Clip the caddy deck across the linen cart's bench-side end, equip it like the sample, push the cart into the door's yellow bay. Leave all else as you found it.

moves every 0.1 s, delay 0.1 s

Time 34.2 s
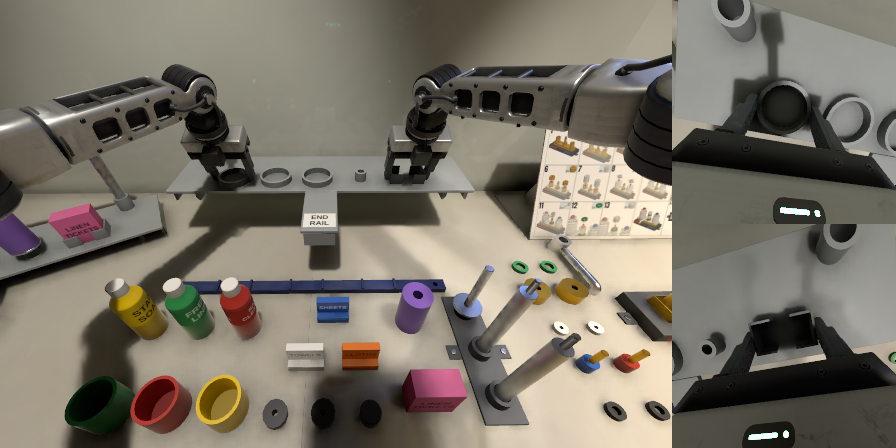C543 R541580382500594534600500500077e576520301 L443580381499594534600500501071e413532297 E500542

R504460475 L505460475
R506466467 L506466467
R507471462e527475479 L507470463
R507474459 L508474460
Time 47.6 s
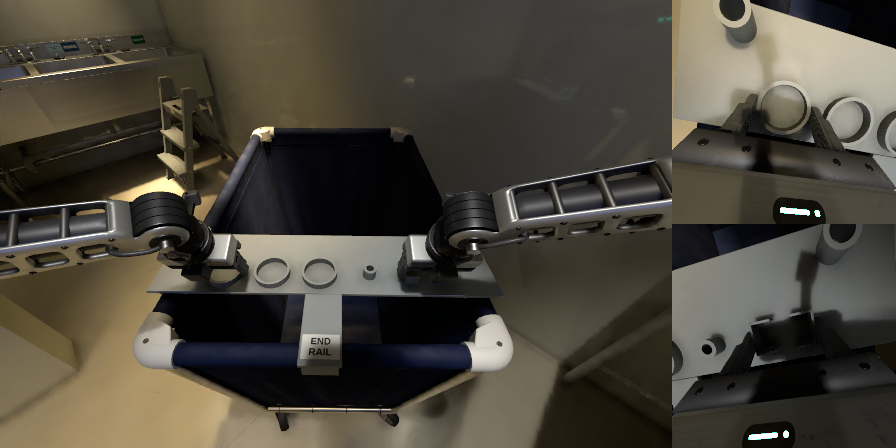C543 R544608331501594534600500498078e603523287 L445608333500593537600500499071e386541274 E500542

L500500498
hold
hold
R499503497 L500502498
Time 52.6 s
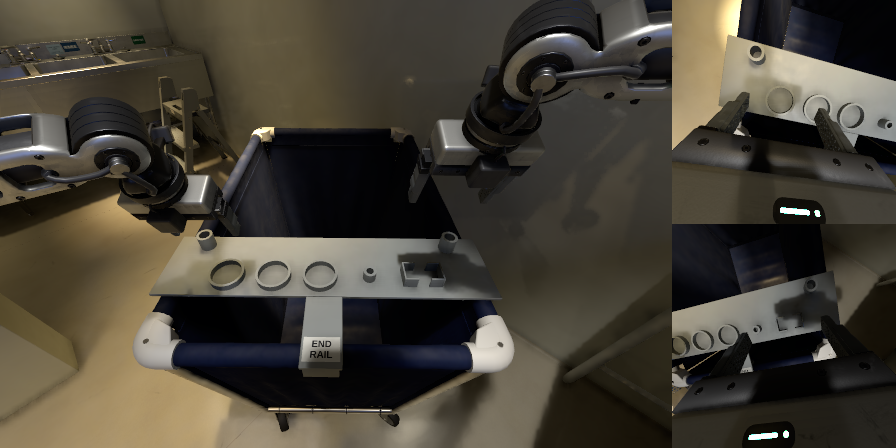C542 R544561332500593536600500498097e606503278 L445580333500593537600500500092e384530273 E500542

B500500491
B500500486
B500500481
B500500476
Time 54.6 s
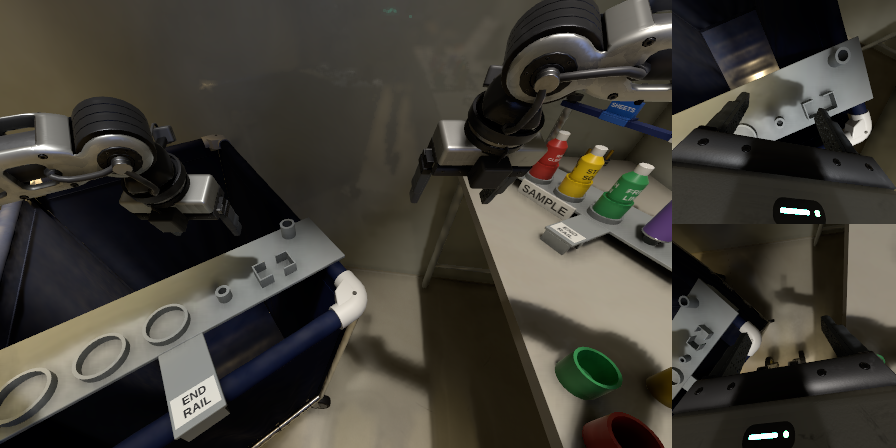C542 R544561332500593536600501498097e609503274 L445580333500593537600500500092e386530277 E500542

B500500420
B500500418
B500500417
L501500500 B500500416
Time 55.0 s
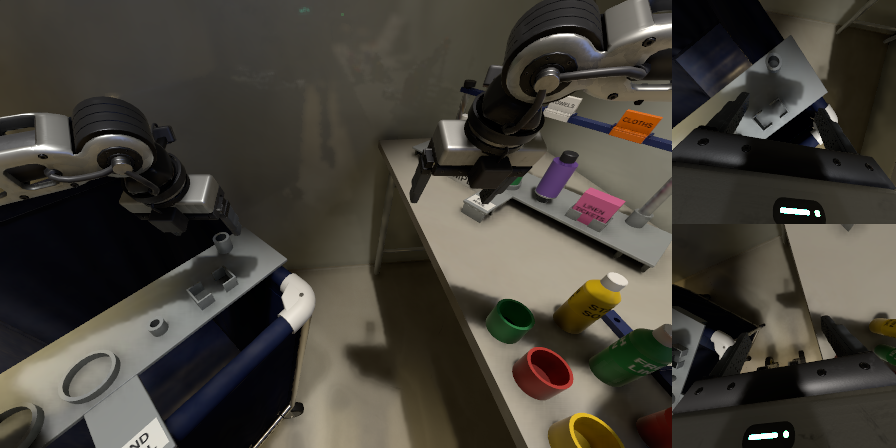C542 R544561332500593536600501498097e607503277 L445580333500593537600500500092e385530274 E500542

B500500415
B500500415
B500500415
B500500415
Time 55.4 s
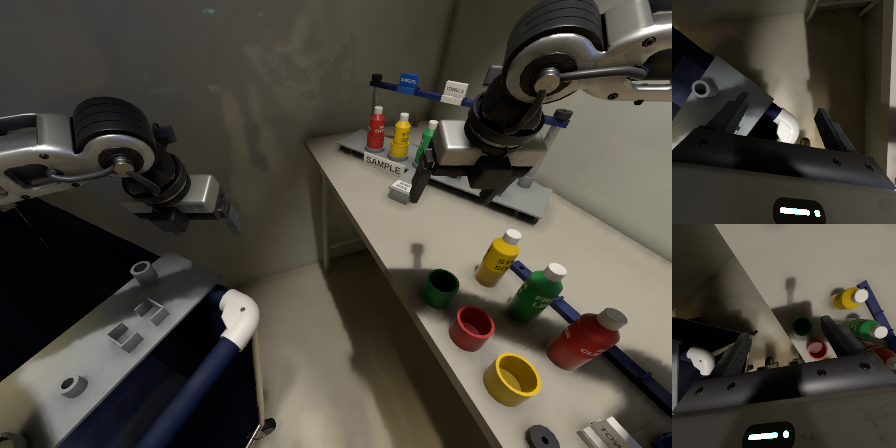C543 R544561332500593536600501498097e607503277 L445580333500593537600500500092e385530274 E500542

B500500415
B500500415
B500500416
B500500418
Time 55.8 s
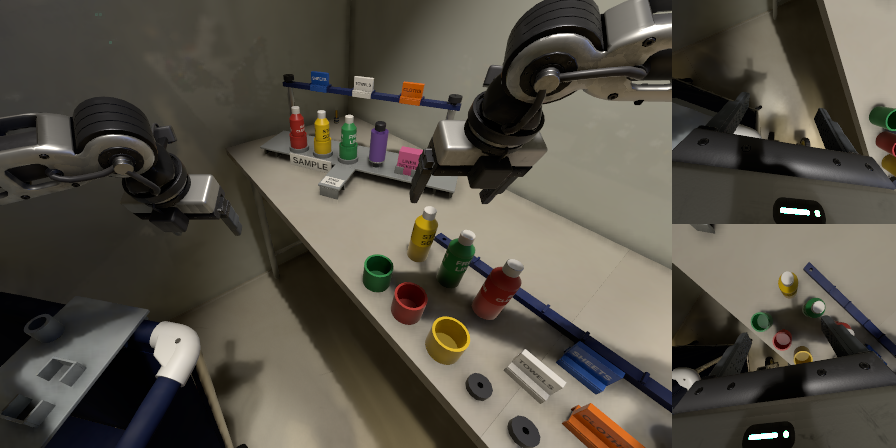C543 R544561332500593536600501498097e607503277 L445580333500593537600500500092e385530274 E500542

B500500420
B500500421
B500500423
B500500425
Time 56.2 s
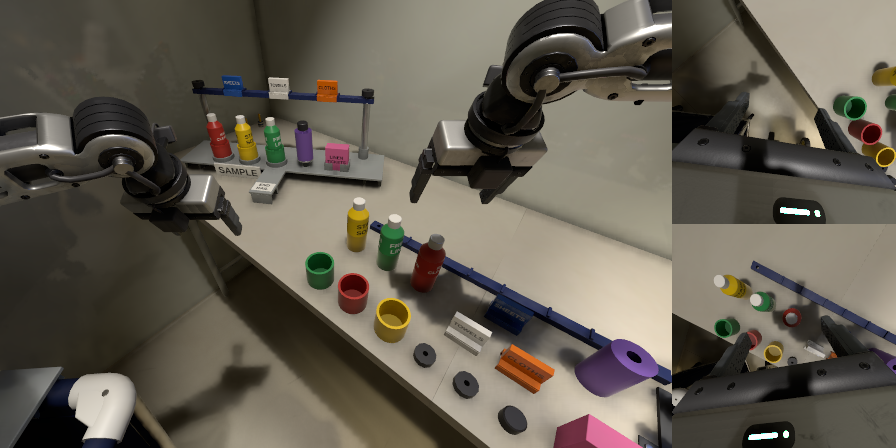C542 R544561332500593536600501498097e607503277 L445580333500593537600500500092e385530274 E500542

B500500427
B500500430
B500500433
L499500500 B500500436
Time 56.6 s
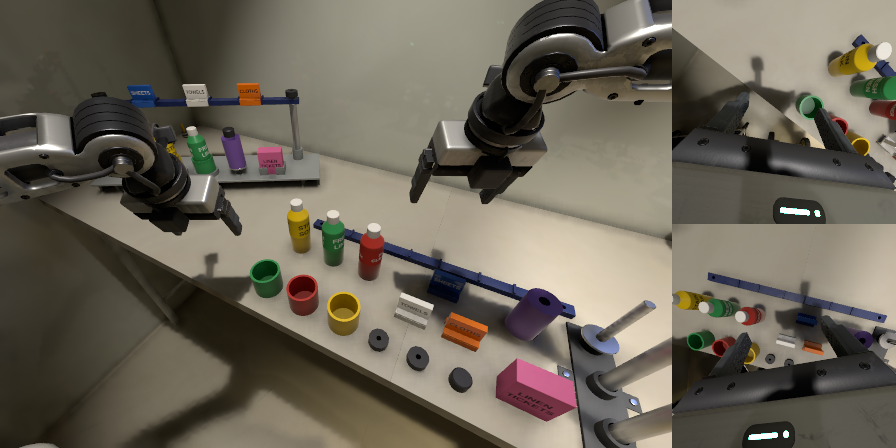C542 R544561332500593536600501498097e607503277 L445580333500593537600500500092e385530274 E500542

B500500440
B500500443
B500500446
B500500450
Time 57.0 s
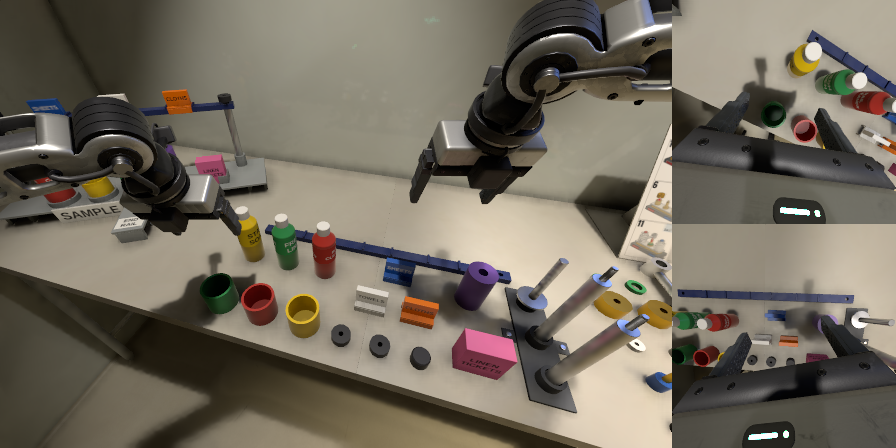C542 R544561332500593536600501498097e607503277 L445580333500593537600500500092e385530274 E500542

B500500455
B500500459
B500500462
R499500501 B500500467
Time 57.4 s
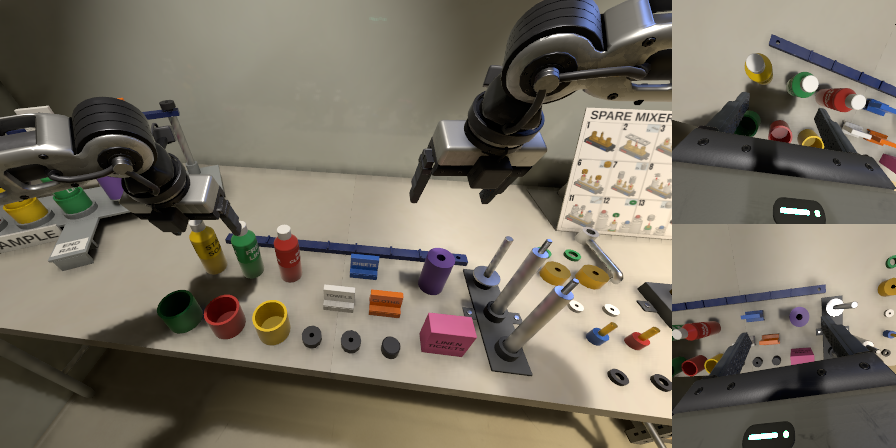C542 R544561332500593536600501498097e607503277 L445580333500593537600500500092e385530274 E500542

L499500499 B500500472
B500500476
B500500480
B500500485
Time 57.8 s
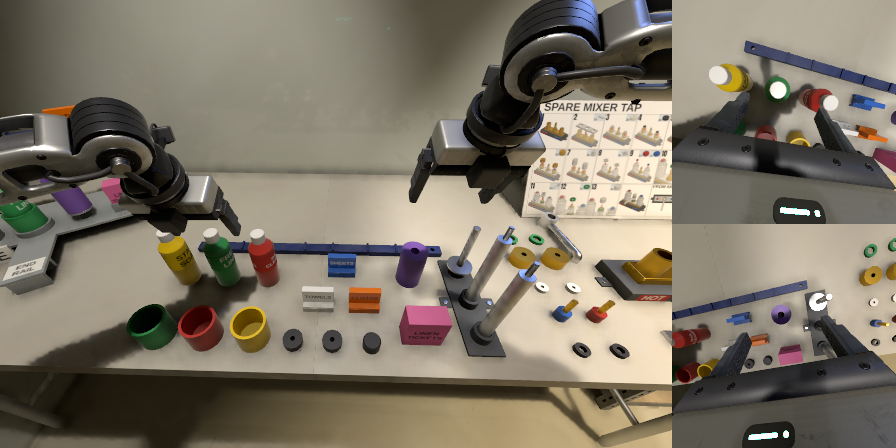C542 R544561332500593536600500498097e607503278 L445580333500593537600500500092e385530274 E500542

B500500490
R499500500 L499500500 B500500495
hold
hold
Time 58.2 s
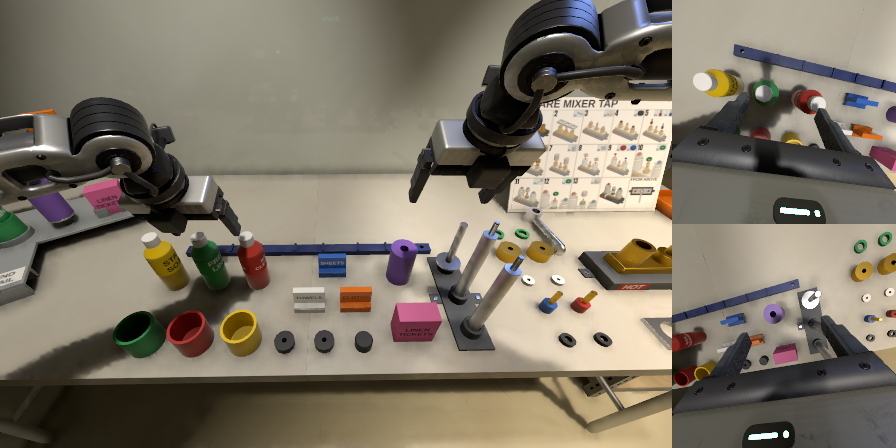C542 R544561332500593536600500498097e607503278 L445580333500593537600500500092e384530273 E500542

hold
hold
R503500497499505501460 L500496500
R505500494498510502460 L499493499500499500488
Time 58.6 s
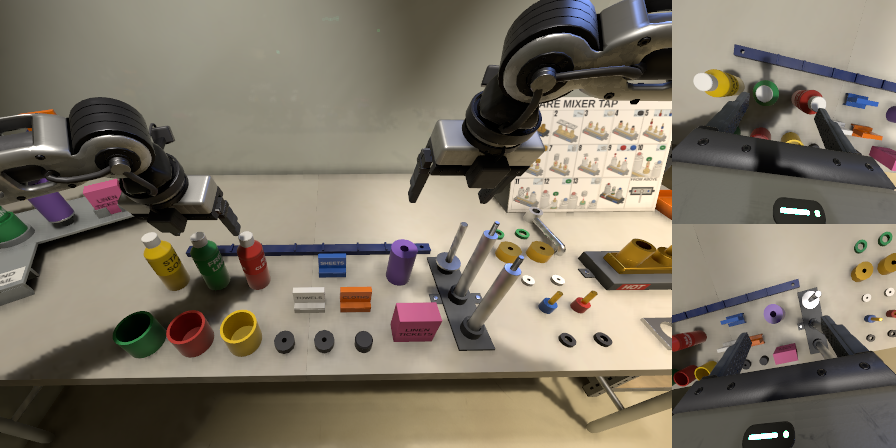C542 R544561332500593536600500498097e606503278 L445580333500593537600500500092e384530273 E500542

R508499491497514503460 L496493496499497500500
R509499489496517503483 L493496493498495499500
R509500489496518503500 L491500491497493498500
R509500489496518503500 L488504488496491498500
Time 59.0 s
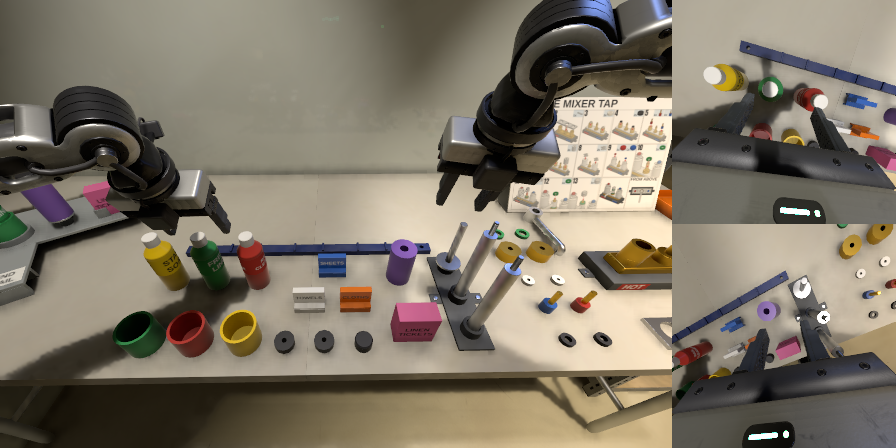C542 R547561328504595530597504475044e608503276 L443577331499594535600499505080e384530272 E500542

R510499488496517503500 L486509486495489498500
R509499488496517503500 L485513485494488498500
R509500489496518503500e504498494 L484515484494488498500
R509500489495518504500e504498493 L484516484494488498500
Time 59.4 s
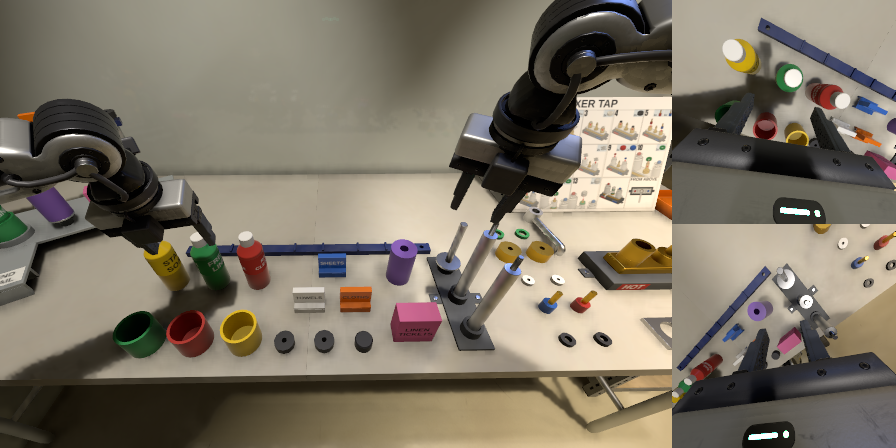C542 R551561323506597523586507450044e610503274 L436582325497596527597497522080e381531268 E500542

R509499488495518504500 L484516484494488498500
R509499489496518503500 L484515483494488498500
R509500489496518503500 L485515483495488497500
R509500488496518503500 L485515484495488497500
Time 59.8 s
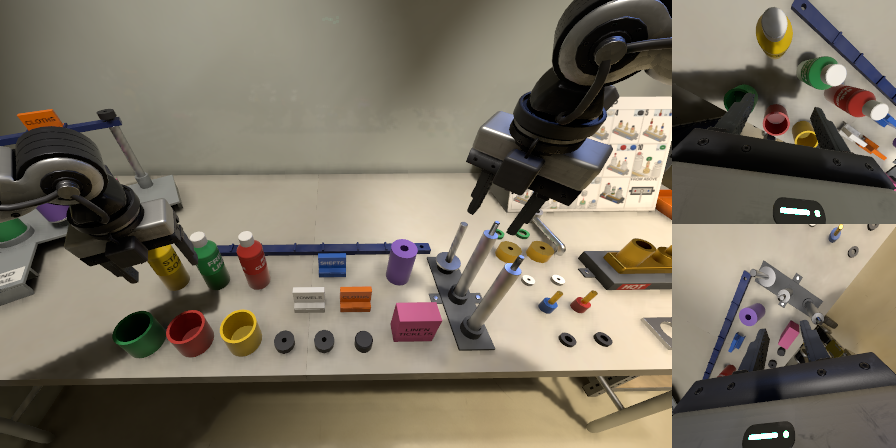C542 R556560318506599515568507427044e612503271 L429588318496598518592496540080e377532261 E500542

R509499488496518503500 L485515484494488498500
R508499489496517503500 L485515484494488498500
R508500489496517503500 L485515484495488498500
R508500488495518503500 L485514485495488498500
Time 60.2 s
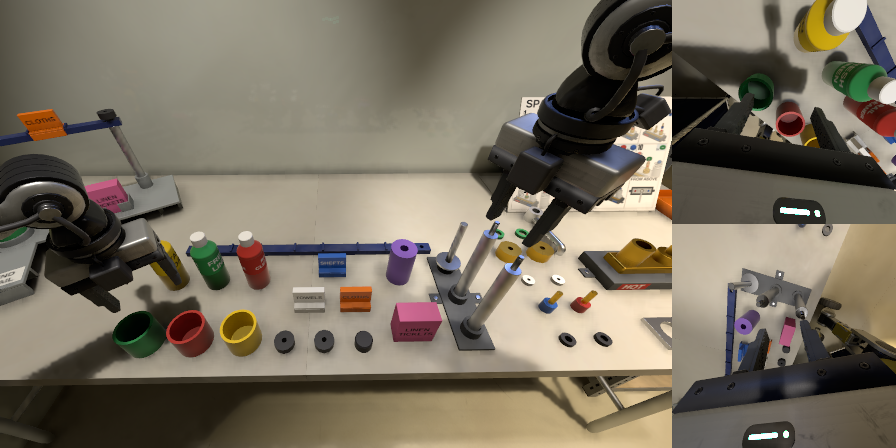C542 R559560313504600508546505411044e615505267 L423595310497600509582497557080e375534254 E500542

R508500489496518503500e507502490 L486513486495489498500
R508502490496516503500e507501489 L488512488496491498500
R505505493497511502500e506504493 L491510490496493499500
R502508496499506501500e503504497 L493507492497494499500
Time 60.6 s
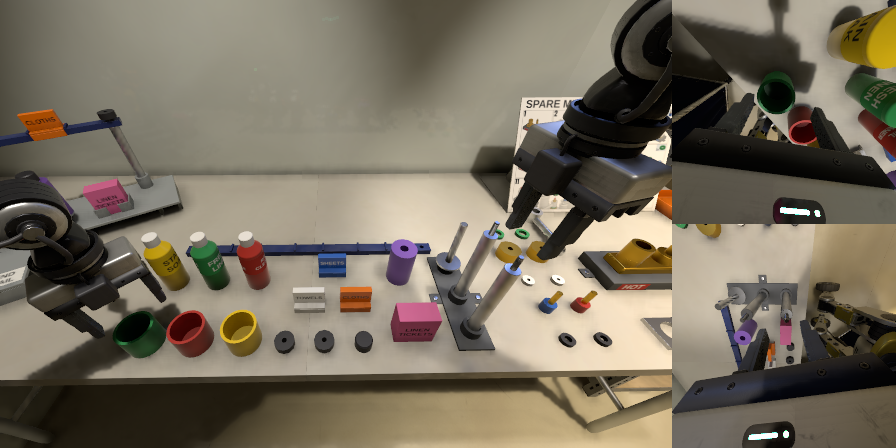C542 R563561308501600501522500402044e618506263 L417601305499600502573499569080e373534248 E500542

R501506499e502503499
R500502500
L500500500
hold
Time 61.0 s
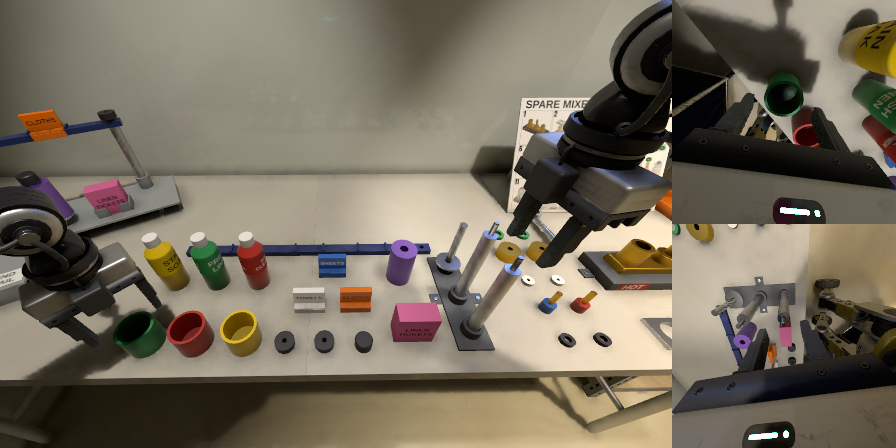C542 R563563308500600500519500402044e619508262 L416602303500600500570500572080e372534247 E500542

hold
R500506500 L500505500
R500515500499500500500 L500510500
R501527500 L500514500
R500536500 L500517500
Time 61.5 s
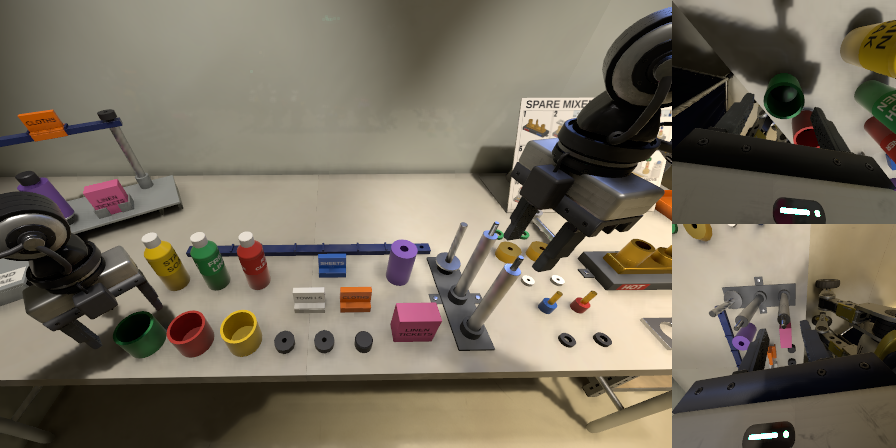C542 R563566308500600500519500402044e619509263 L416604303500600500570500572080e373535247 E500542

R500538500 L500518500
R500534500e501509504 L500517500
R500525500e500505503 L500515500
R500515500e500503502 L500511500
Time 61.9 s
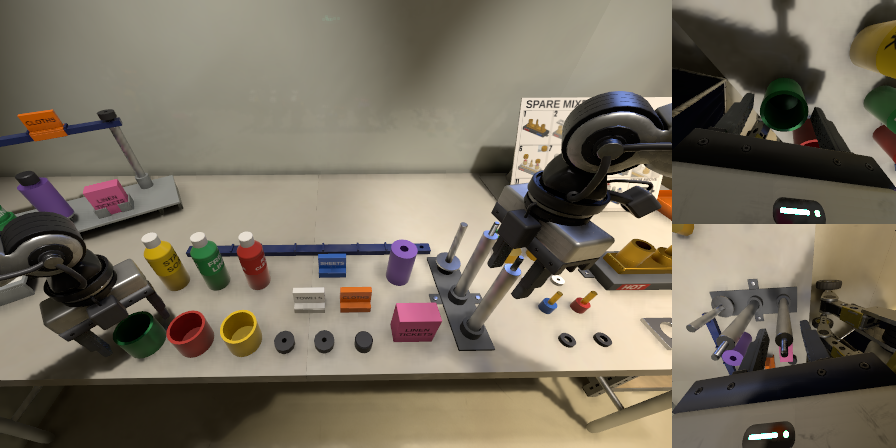C542 R563582308500600499519499402044e620514265 L415612303500600500570500572080e373536248 E500542

R500507500
L500501500
hold
hold
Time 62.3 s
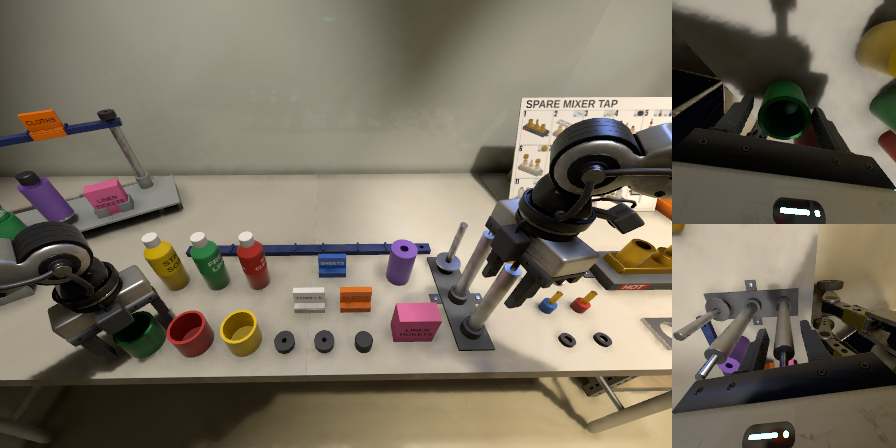C542 R563586308500600499519499402044e619515266 L416615303500600500570500572080e373537249 E500542

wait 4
R500499500500500500460 L500500500500500500460
R500499500500500500460 L500500500500500500460
R500500500500500500474 L500500500500500500460
L500500500500500500490
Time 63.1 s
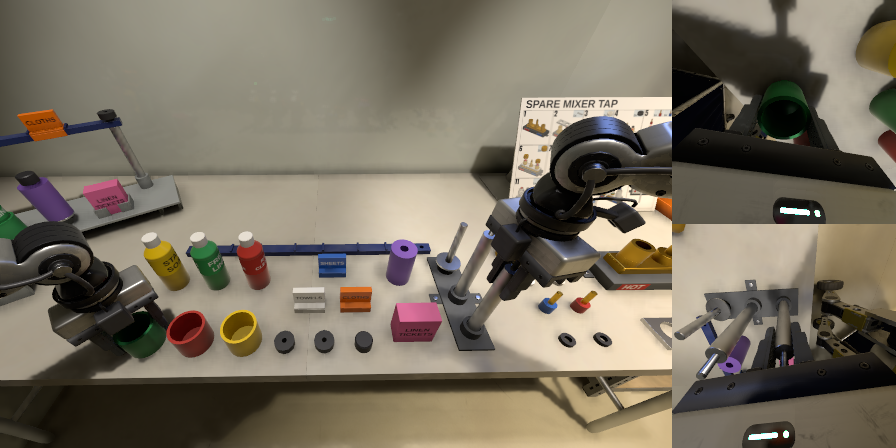C542 R563585308500600499519499402021e619514266 L416615303500600500570500572060e373537249 E500542

R500497500 L500497500500500500490
R500491500 L500493500500500500490
R500480500 L500484500
R500468500 L500475500
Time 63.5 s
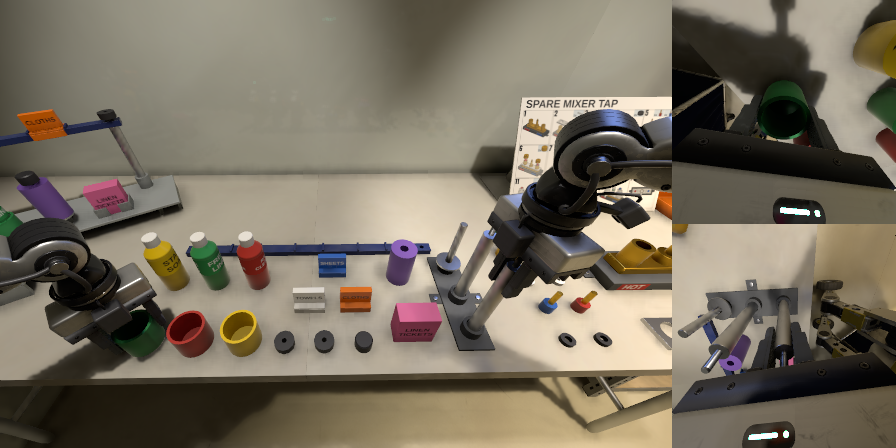C543 R563583307500600499519499402021e620514265 L416613303500600500570500572059e373537249 E500542

R500458500 L502468501
R500452500e498483493 L505464502
R500449501e497481494 L511464505499499500500
R500448501e496483496 L519468508
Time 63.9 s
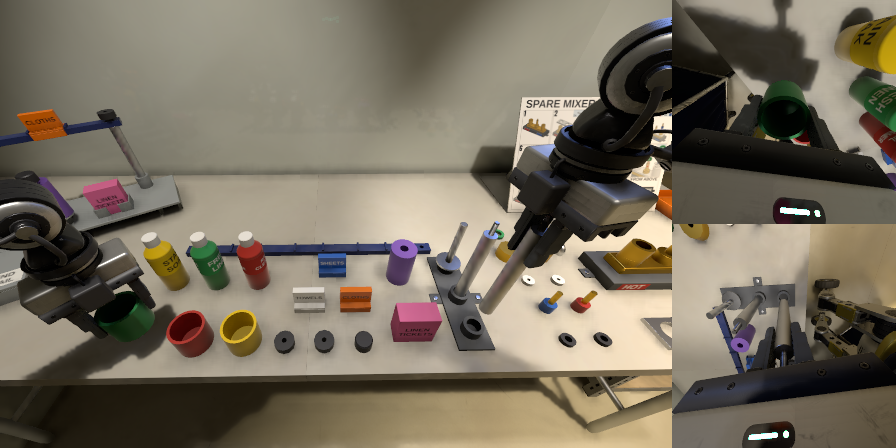C542 R563564308500600500519500402021e619509263 L417598304500600500570500572059e373534247 E500542

R500448501e494482497 L527473512500499500500
R500449500e493482497 L533479514e512495533
R500449500e491481499 L536482515500499500500
R500449501e490481500 L538483516500499500500
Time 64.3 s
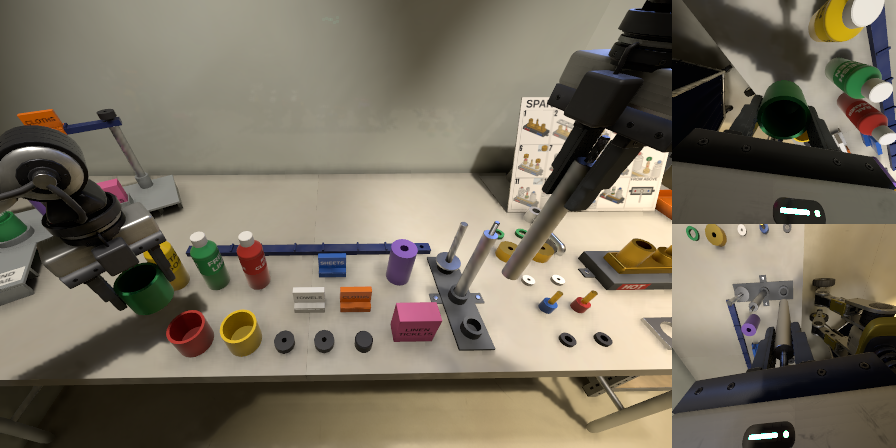C542 R563541308500600499519499402021e617501261 L430587309500600500569500573059e376532258 E500542

R498456508e487482505 L538484516500499500500
R494471521e482484513 L538484516500499500500
R490487534500499500500e478488521 L538484517500498500500
R488502544500498500500e475493527 L538484517
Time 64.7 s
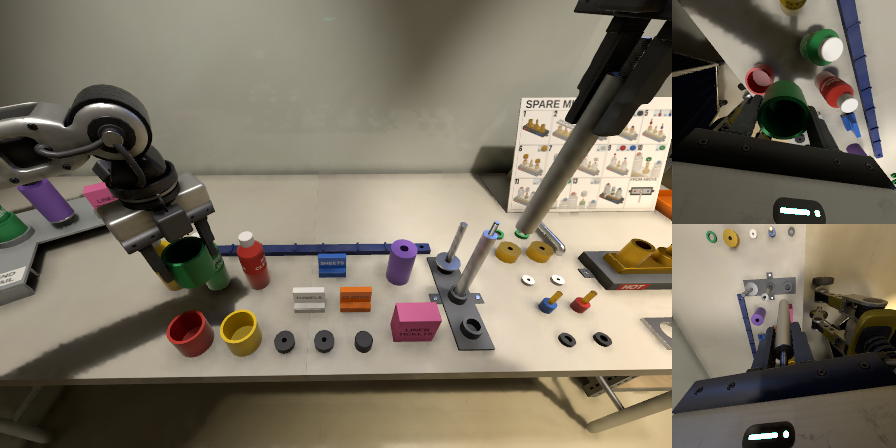C542 R561524314500600499519499402021e611493264 L447580316499600499567501574059e385530275 E500542

R487510548501498500500e474498529 L538484516501499499500
R487512549501498500500e471501530 L538484516501499499500
R486511549501498500500e468503531 L538483516500499500500
R486512549501498500500e464505531 L538484516500499500500
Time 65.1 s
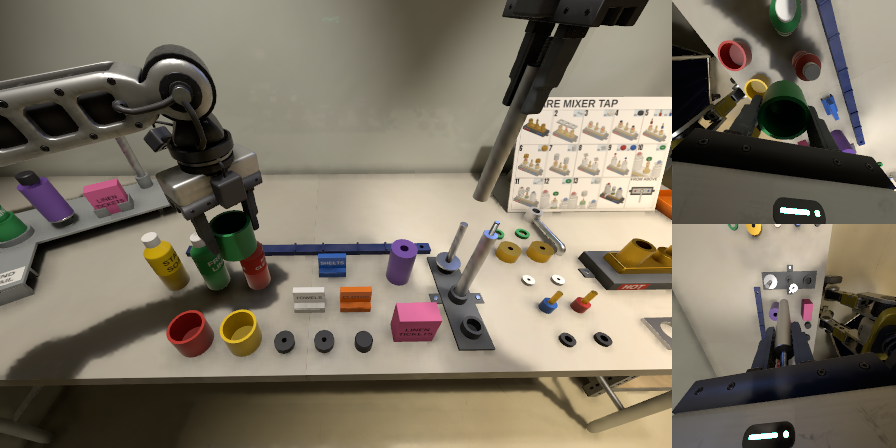C542 R556528335500600499522499403021e599491277 L463572323500600500566500575059e398526288 E500542

R487514548501498500500e462509530 L535488515
R488517545501498500500e461512529 L530494513500499499500
R490523535 L523501510
R495531519501499500500 L515510506501499500500
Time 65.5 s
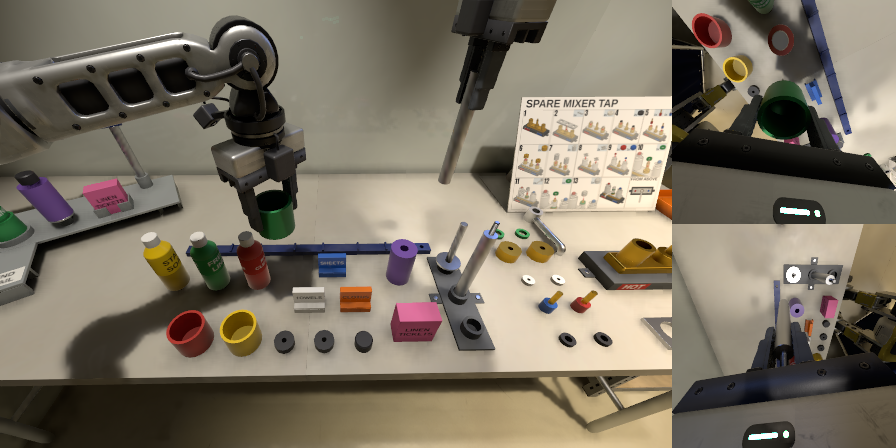C543 R550535354499600499525499403021e582495290 L478568329500600499565501576059e413523297 E500542

R499530507 L509515503
R500522502500500500500 L504514501
R500512500 L500509500
hold
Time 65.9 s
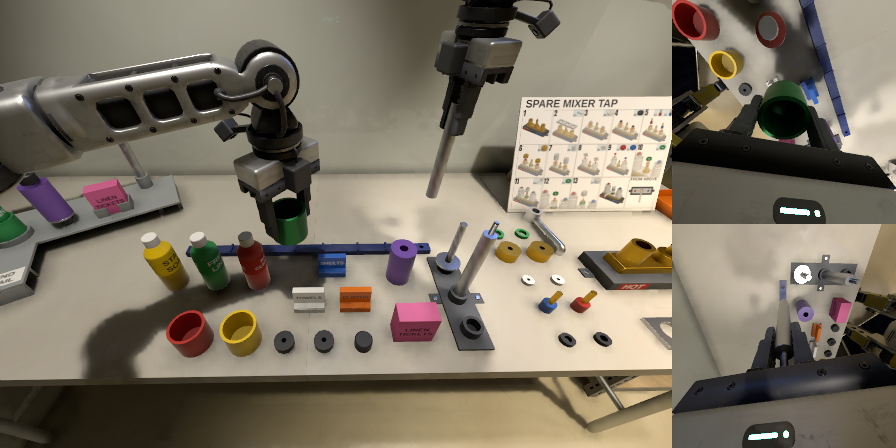C542 R549546358500600499526500403021e580501294 L481574331500600500564500577059e417525299 E500542

hold
R500499500 L500500500
hold
B500500501
B500500504
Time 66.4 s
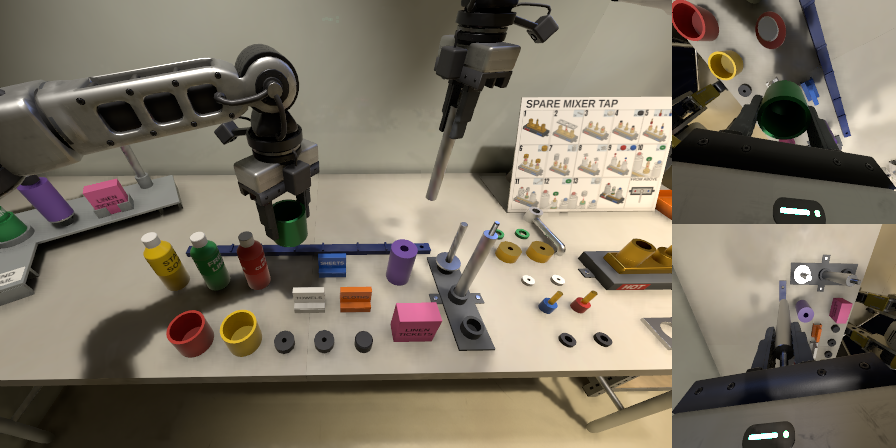C543 R549547358500600500526500403021e581501294 L481574331500600500564500577059e417526299 E500542

B500500509
B500500515
B500500520
B500500524
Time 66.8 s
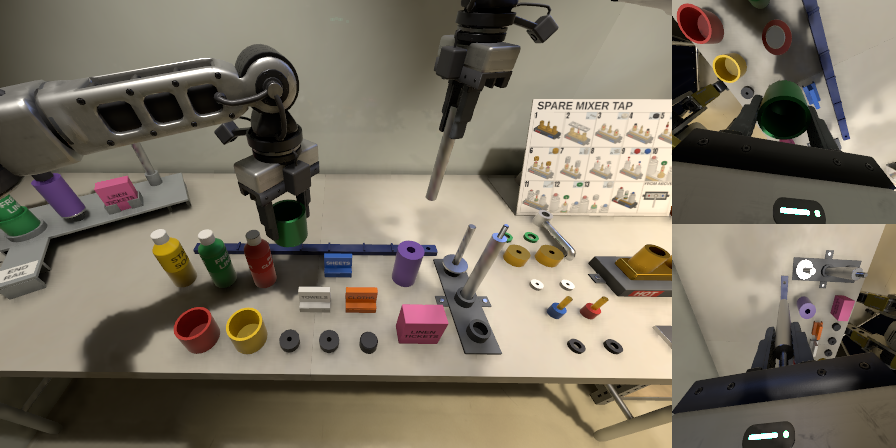C542 R549547358500600500526500403021e581501293 L481574331500600500564500577059e418526299 E500542

L499500499 B500500528
R499499500 B500500533
B500500538
B500500542
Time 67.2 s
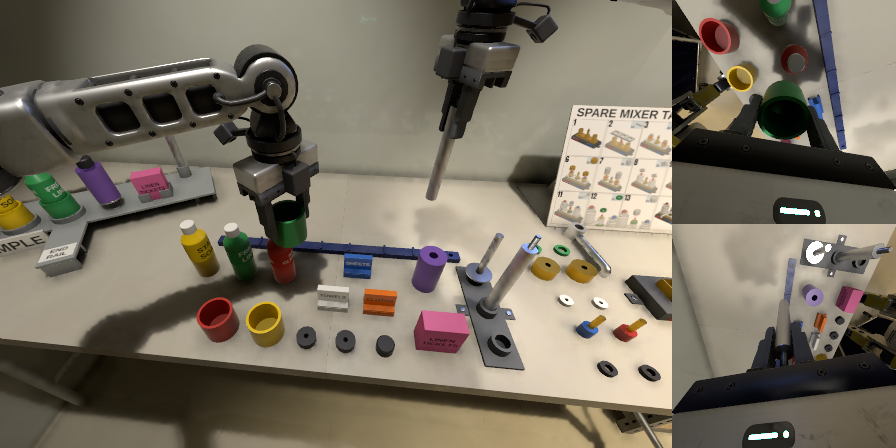C542 R549547358500600500526500403021e582501293 L481574331500600500564500577059e418526300 E500542

B500500546
B500500550
B500500554
R499500500 L499500500 B500500558
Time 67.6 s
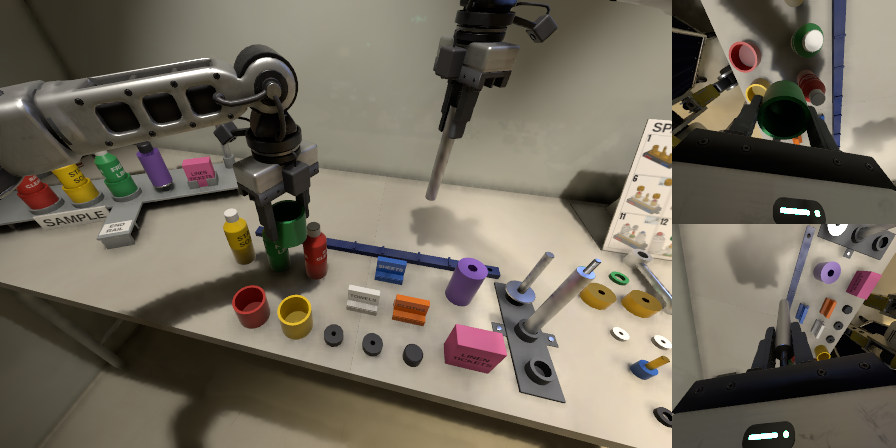C543 R549547358500600499526500403021e582501292 L481574330500600500564500577059e418526300 E500542

B500500561
B500500564
R500499500 B500500567
B500500571
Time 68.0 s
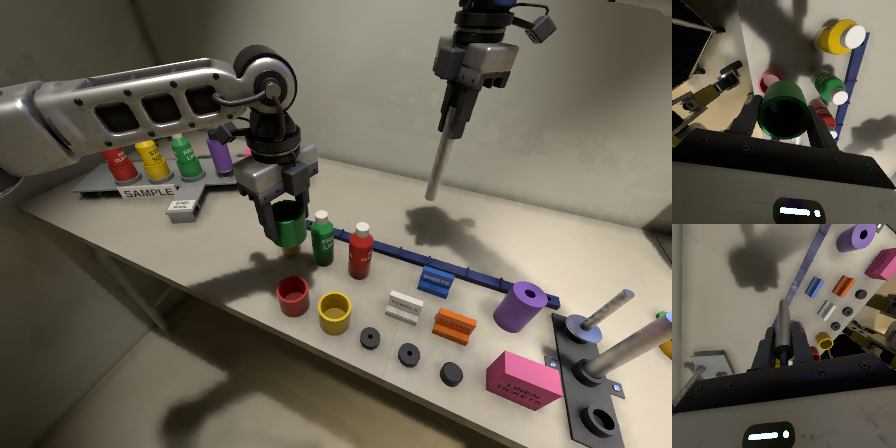C543 R549547358500600499526500403021e580501294 L481574331500600500564500577059e416526299 E500542

B500500574
B500500576
B500500577
B500500579
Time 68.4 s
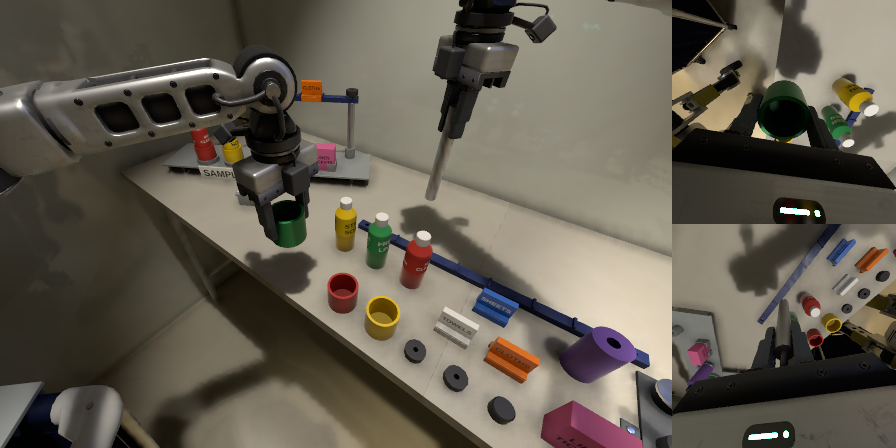C543 R549547358500600499526500403021e582501292 L481574331500600500564500577059e419526301 E500542

B500500581
R499499500 B500500583
B500500584
B500500584
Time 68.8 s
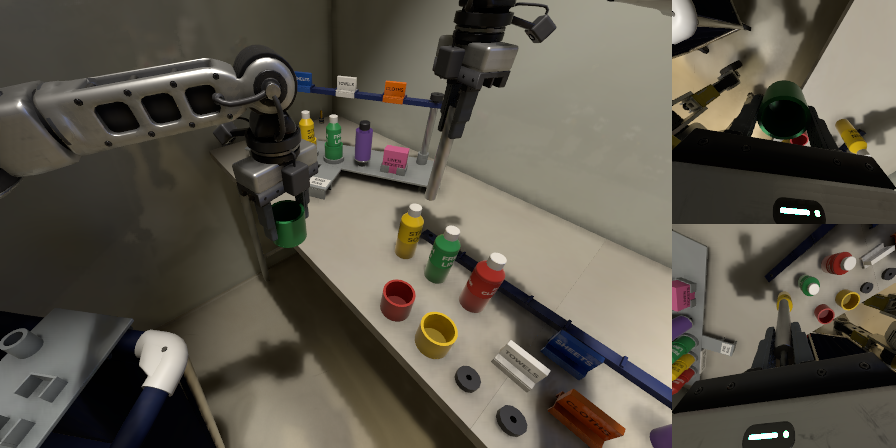C543 R549547358500600499526500403021e580501294 L481574331500600500564500577059e416526299 E500542

B500500585
B500500585
B500500585
B500500585
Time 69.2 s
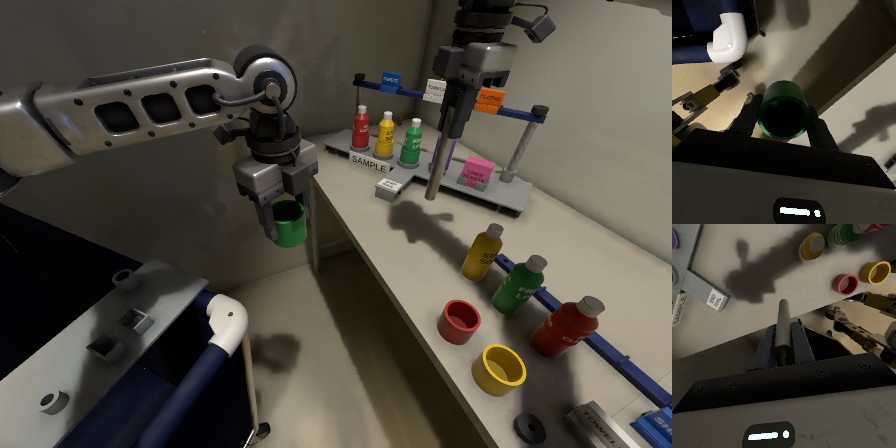C543 R548547358500600499526499403021e582501291 L481574331500600500564500577059e419526301 E500542

B500500585
B500500584
B500500582
B500500580
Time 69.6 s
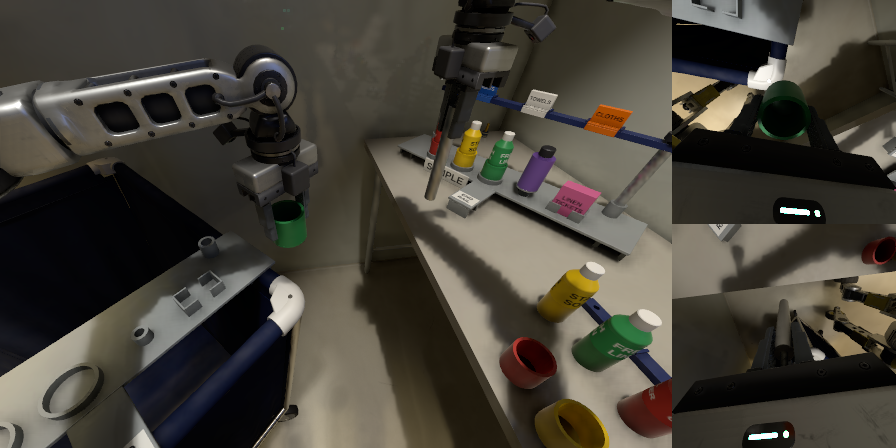C543 R548547358500600499526499403021e582501291 L481574331500600500564500577059e419526301 E500542

B500500579
B500500578
B500500575
B500500572
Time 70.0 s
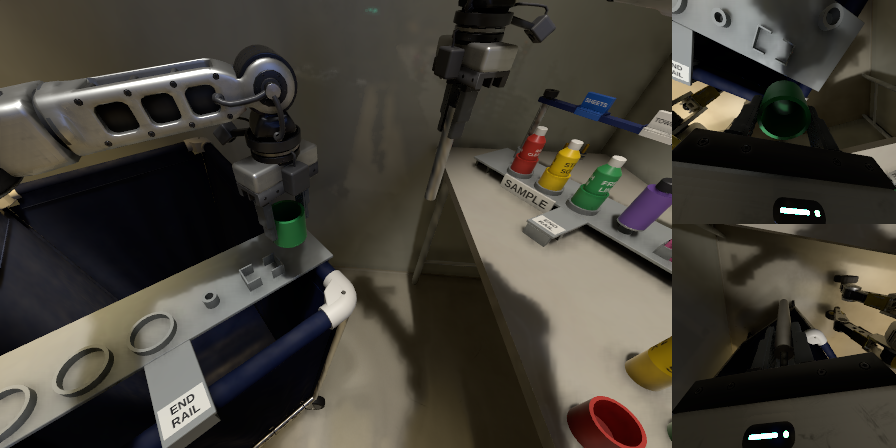C543 R548547358500600499526500403021e582501292 L481574331500600500564500577059e419526301 E500542

B500500570
B500500567
B500500564
R501499499 B500500560
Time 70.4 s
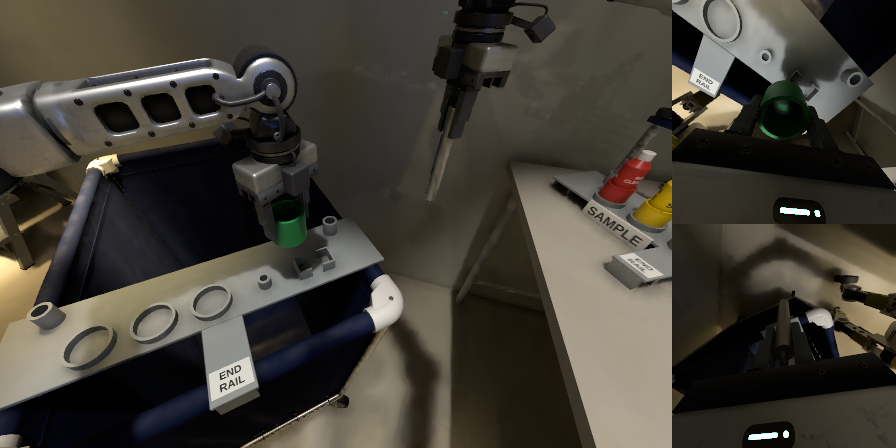C543 R548547358500600499526500403021e582501292 L481574331500600500564500577059e419526301 E500542

B500500557
B500500553
B500500549
B500500545
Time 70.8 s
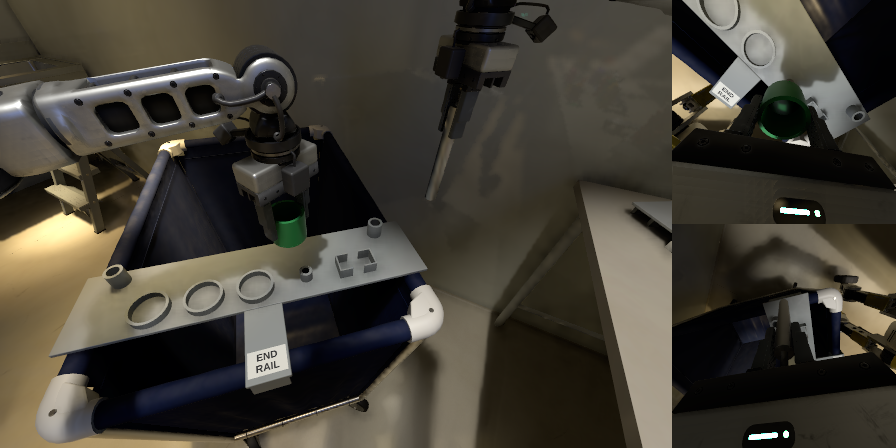C543 R549547358500600499526500403021e582501292 L481574331500600500564500577059e418526300 E500542

B500500541
B500500537
R501500500 B500500532
L501499500 B500500527
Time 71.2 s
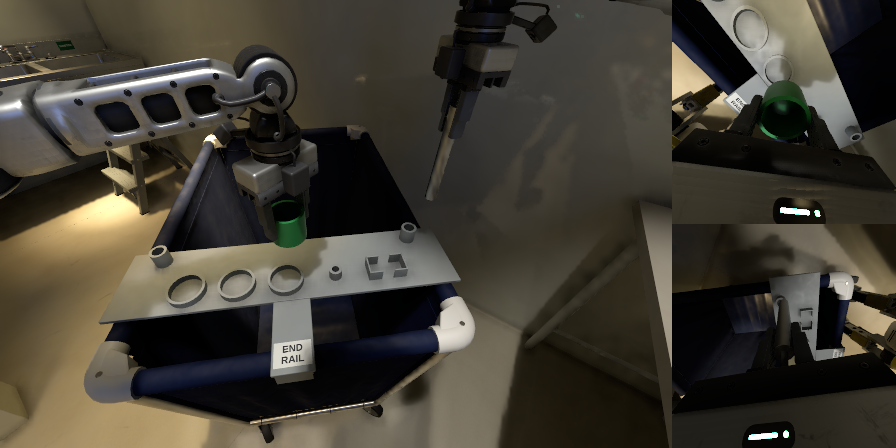C542 R549547358500600500526500403021e581501293 L481574331500600500564500577059e418526300 E500542

B500500522
B500500518
R501499499 L501500500 B500500513
B500500508
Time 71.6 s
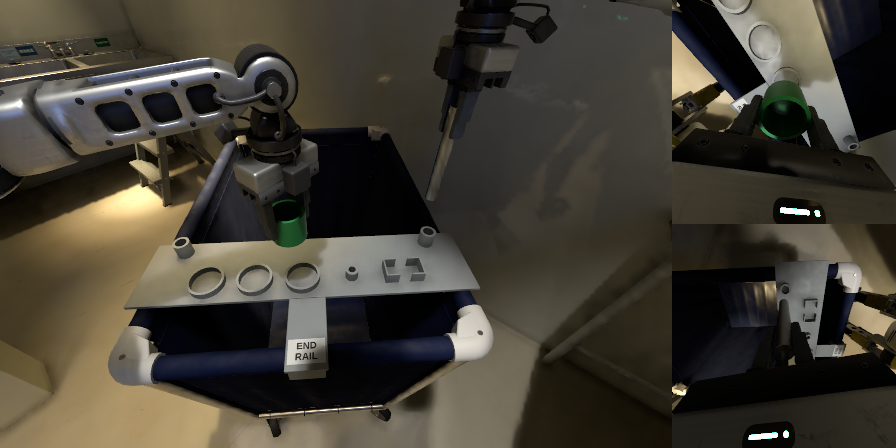C542 R549547358500600500526500403021e581501293 L481574331500600500564500577059e417526299 E500542

hold
hold
hold
hold
R502504499 L501506500
